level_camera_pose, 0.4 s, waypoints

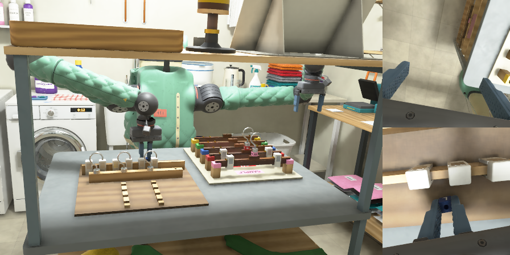R -150 457 1216, 0 100 0, -93 0 -38, 17. L 541 292 1504, 0 100 0, -97 0 -26, 110. Base. Camera 500, 1 26 97, 100 -5 0
R462614554500600500407500462017 L635573626500600500403500474110 B500500500

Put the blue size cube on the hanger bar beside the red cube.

R481605559500600501408500461000
